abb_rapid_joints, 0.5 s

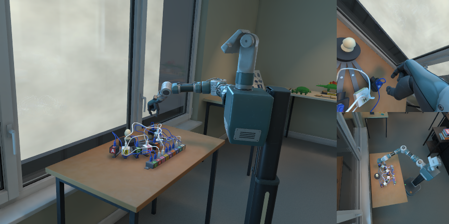R joints 65 86 -73 82 60 -55 32, 501 -620 178, -10 -18 -98, 88 -48 0, 14, tips 15 26 124, 15 68 125, 6 43 74, -10 40 66, -22 39 60. Torso joints 731. Base. Camera 281 1247 714, 6 -96 -26, -99 -8 7
MoveAbsJ [65.4,85.5,-72.7,82.1,59.7,-54.9,31.9], vmax, fine, tool0;
g_MoveTo 14.2;
Set_thumb [14.8,26.1,124.3];
Set_index [15.2,67.5,125.4];
Set_middle [6.4,43.2,74.1];
Set_ring [-10.2,40.4,66.3];
Set_little [-21.7,38.9,59.6];
Set_torso [730.8];
Set_base [0.0,0.0,0.0];

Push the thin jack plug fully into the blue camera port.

MoveAbsJ [65.0,80.9,-79.2,76.8,53.5,-52.9,44.4], vmax, fine, tool0;
g_MoveTo 14.4;
Set_thumb [14.6,26.2,124.3];
Set_index [15.2,67.1,125.4];
Set_middle [6.3,43.4,73.7];
Set_ring [-10.5,40.4,65.6];
Set_little [-21.4,38.8,59.7];
Set_torso [732.8];
